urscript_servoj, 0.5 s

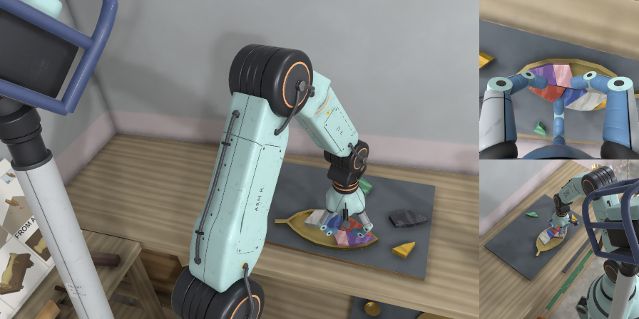R joints 28 23 120 7 31 -97, 353 -199 54, 0 0 -100, 46 89 0, 38, tips 0 -27 132, 24 14 133, -23 13 132. Torso joints 272. Base. Camera -402 -207 900, 74 25 -62, 22 -97 -13
servoj([0.4897, 0.3948, 2.0873, 0.1265, 0.5345, -1.6866])
rq_move(186)
set_thumb([0.000, -0.027, 0.132])
set_index([0.024, 0.014, 0.133])
set_middle([-0.023, 0.013, 0.132])
set_torso([0.272])
set_base([0.000, 0.000, 0.0000])

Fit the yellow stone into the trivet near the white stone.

servoj([0.6262, 0.4184, 2.0122, 0.1448, 0.5981, -1.0530])
rq_move(196)
set_thumb([0.000, -0.026, 0.132])
set_index([0.021, 0.012, 0.133])
set_middle([-0.022, 0.012, 0.132])
